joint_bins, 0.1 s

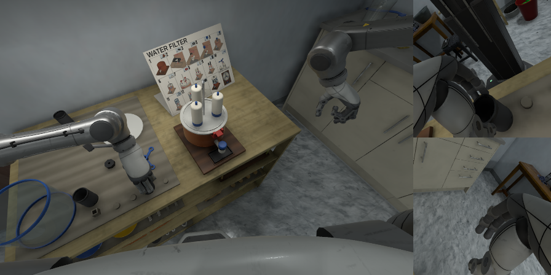R joints 90 78 -108 99 -94 96 -24, 490 -465 205, 0 0 -100, -51 -86 0, 42, tips 14 22 134, 26 79 135, 7 80 135, -11 44 71. L joints 45 60 -64 130 101 -78 -78, 365 187 77, -1 0 -100, 86 51 0, 43, tips 13 -19 134, 26 -78 135, 7 -78 135, -11 -43 71. Torso joints 780. Base. Head -6 55. Camera 127 -8 667, 56 -6 -83, -10 -100 0

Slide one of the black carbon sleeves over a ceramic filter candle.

128 128 128 128 128 128 128 103 128 128 128 128 128 128 128 128 128 128 128 128 130 130 130 130 131 127 130 67 128 127 128 128 129 128 128 129 128 128 128 128 128 128 128 128 128 128
